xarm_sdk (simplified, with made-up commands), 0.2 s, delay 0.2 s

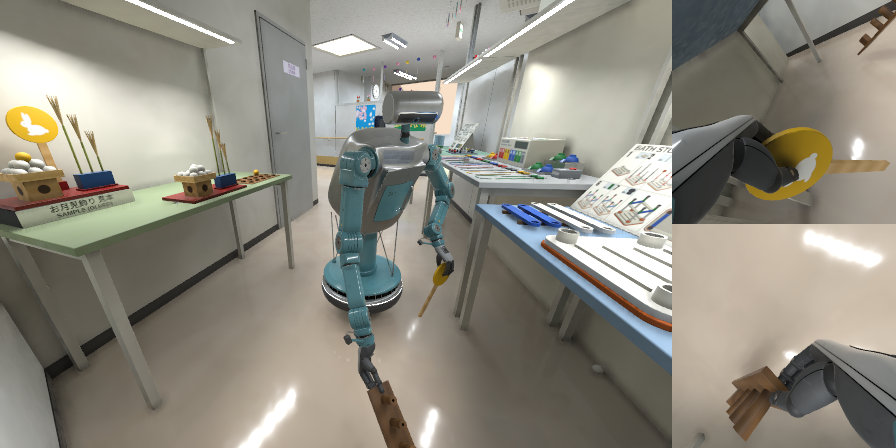R 528 -461 259, 93 -16 -33, -34 -5 -94, 7, tips 15 37 124, 19 59 124, 4 59 125. L 383 191 346, 4 -4 -100, -98 18 -5, 3, tips 16 -37 124, 21 -55 125, 5 -55 126. Base. Camera 850 -898 1036, -72 59 -37, 64 77 -1
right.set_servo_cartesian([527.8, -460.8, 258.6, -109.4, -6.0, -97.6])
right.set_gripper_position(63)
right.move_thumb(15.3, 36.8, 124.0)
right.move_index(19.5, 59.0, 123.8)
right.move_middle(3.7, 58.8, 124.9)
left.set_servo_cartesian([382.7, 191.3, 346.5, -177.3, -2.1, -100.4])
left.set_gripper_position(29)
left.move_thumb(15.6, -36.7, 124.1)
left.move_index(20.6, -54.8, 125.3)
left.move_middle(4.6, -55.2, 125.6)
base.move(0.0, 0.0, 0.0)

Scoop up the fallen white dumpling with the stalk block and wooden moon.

right.set_servo_cartesian([528.1, -460.5, 260.1, -108.8, -6.1, -97.6])
right.set_gripper_position(0)
right.move_thumb(15.4, 65.9, 109.9)
right.move_index(19.7, 44.4, 118.1)
right.move_middle(4.3, 47.8, 119.7)
left.set_servo_cartesian([382.8, 191.4, 346.5, -177.3, -2.2, -100.4])
left.set_gripper_position(0)
left.move_thumb(18.6, -59.7, 114.9)
left.move_index(19.9, -39.0, 119.0)
left.move_middle(4.8, -47.9, 122.2)
base.move(11.4, -16.2, 11.2)
